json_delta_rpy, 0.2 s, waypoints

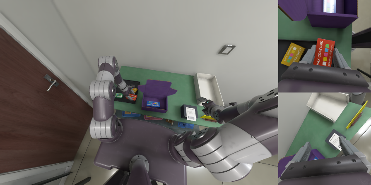R 356 -357 1128, 62 -12 -77, -59 -73 -36, 94. L 423 184 905, -4 -47 -88, -100 7 1, 57. Base. Camera 9 16 1707, 51 12 -85, 23 -97 0

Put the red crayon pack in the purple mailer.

{"right": {"position": {"x": -0.3, "y": -0.2, "z": 0.0}, "rotation": {"roll": 0.0, "pitch": -0.1, "yaw": 0.0}}, "left": {"position": {"x": -15.3, "y": -27.2, "z": 39.3}, "rotation": {"roll": 0.0, "pitch": 0.1, "yaw": 1.2}, "grip": 0.58}, "base": {"forward": 0.0, "left": 0.1, "turn_left": 0.0}}
